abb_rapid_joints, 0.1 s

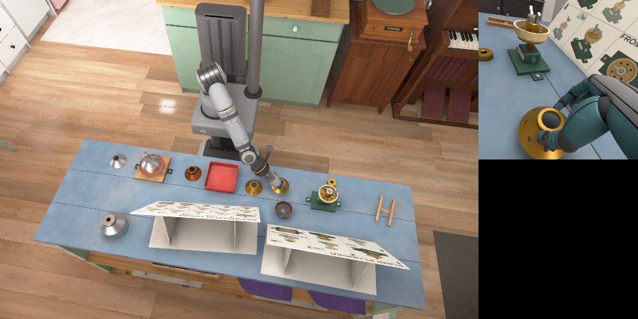R joints -9 35 26 115 95 16 -92, 384 337 45, -29 37 -88, 79 62 0, 21, tips 13 16 104, 13 61 105, 5 37 55. Torso joints 518. Base. Camera 964 264 1203, -50 -9 -86, -16 99 -1
MoveAbsJ [-8.8,34.7,25.6,115.2,94.6,15.7,-92.4], vmax, fine, tool0;
g_MoveTo 20.6;
Set_thumb [12.8,16.2,104.0];
Set_index [12.7,61.2,105.0];
Set_middle [5.3,37.4,54.7];
Set_torso [517.8];
Set_base [0.0,0.0,0.0];

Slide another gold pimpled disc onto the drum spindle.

MoveAbsJ [-1.9,23.1,23.7,124.6,92.0,20.2,-87.4], vmax, fine, tool0;
g_MoveTo 5.5;
Set_thumb [12.8,20.2,103.9];
Set_index [12.9,58.1,104.9];
Set_middle [5.3,37.4,55.7];
Set_base [0.0,-0.1,0.0];
